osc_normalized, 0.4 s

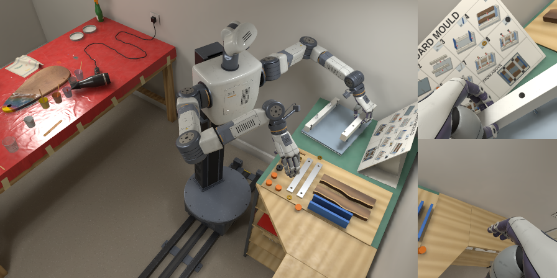R 551 -72 1222, 0 0 -100, 100 0 0, 96, tips 15 -12 123, 21 106 124, 4 106 125, -13 107 122, -28 104 102. L 404 597 983, 0 0 -100, -96 -28 1, 24, tips 15 -28 124, 25 -67 125, 7 -68 125, -10 -43 56, -22 -41 51. Base. Camera 1120 -781 2296, -57 36 -74, 53 85 1

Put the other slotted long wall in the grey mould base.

[0.000, 0.000, 0.000, 0.000, 0.000, 0.000, -1.00, 0.000, 0.000, 0.000, 0.000, 0.000, 0.000, 0.000, 0.000, 0.000, 0.000, 0.000, 0.000, 0.000, 0.000, 0.000, -0.001, 0.019, -0.020, 0.004, -0.004, -0.014, 0.81, 0.000, 0.000, 0.000, 0.000, 0.000, 0.000, 0.000, 0.000, 0.000, 0.000, 0.000, 0.000, 0.000, 0.000, 0.000, 0.000, 0.000, 0.000]
